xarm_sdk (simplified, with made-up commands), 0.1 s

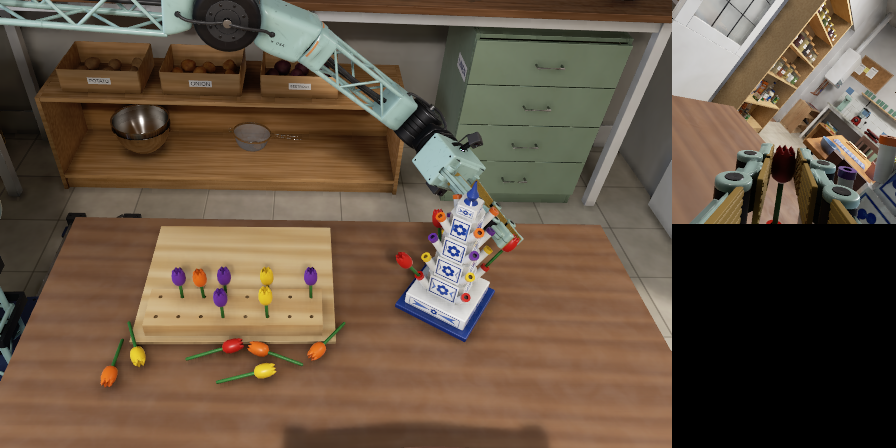R 1194 -223 145, 36 -92 -14, -76 -38 53, 23. Base. Camera 792 -1002 870, 8 74 -66, 100 -6 5
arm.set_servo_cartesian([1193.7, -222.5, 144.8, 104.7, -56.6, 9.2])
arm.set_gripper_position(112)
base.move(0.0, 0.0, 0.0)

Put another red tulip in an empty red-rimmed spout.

arm.set_servo_cartesian([1190.0, -223.0, 137.5, 105.0, -56.6, 8.7])
arm.set_gripper_position(84)
base.move(0.1, 0.0, 0.0)
